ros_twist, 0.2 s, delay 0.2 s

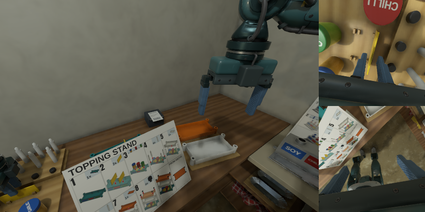R 383 -163 1264, 0 0 -100, 0 -100 0, 110. L 374 573 895, -1 0 -100, 90 44 -1, 24. Base. Camera 119 1 1431, 86 1 -51, 1 -100 0

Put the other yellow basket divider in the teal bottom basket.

right_twist: {linear: {x: 0.000, y: 0.000, z: 0.000}, angular: {x: 0.00, y: 0.00, z: 0.00}}
right_gripper: {position: 0.110}
left_twist: {linear: {x: 0.000, y: 0.000, z: -0.045}, angular: {x: 0.00, y: 0.00, z: 0.00}}
left_gripper: {position: 0.015}
cmd_vel: {linear: {x: 0.000, y: 0.000}, angular: {z: 0.00}}
